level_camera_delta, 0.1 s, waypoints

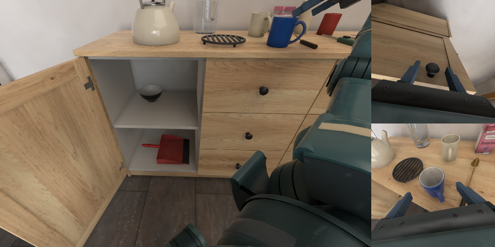R 387 30 619, -44 58 68, 84 -1 55, 110. L -523 284 192, 45 0 89, 0 -100 0, 63. Camera 963, 0 61 79, 100 0 0

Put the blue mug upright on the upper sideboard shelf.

R477533532500501500500 L476500467500502499500
